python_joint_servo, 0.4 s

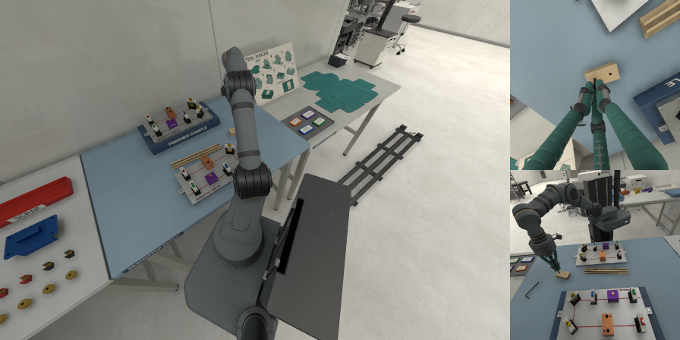R joints 82 -23 47 55 -27 92 -62, 330 -557 77, 0 0 -100, 40 92 0, 8. Torso joints 703. Base. Camera -32 101 667, 22 -54 -81, -93 -38 0
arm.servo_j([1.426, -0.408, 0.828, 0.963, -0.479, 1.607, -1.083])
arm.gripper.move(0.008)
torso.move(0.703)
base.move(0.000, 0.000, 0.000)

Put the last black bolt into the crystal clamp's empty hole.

arm.servo_j([1.478, -0.550, 0.660, 1.099, -0.495, 1.642, -1.402])
arm.gripper.move(0.000)
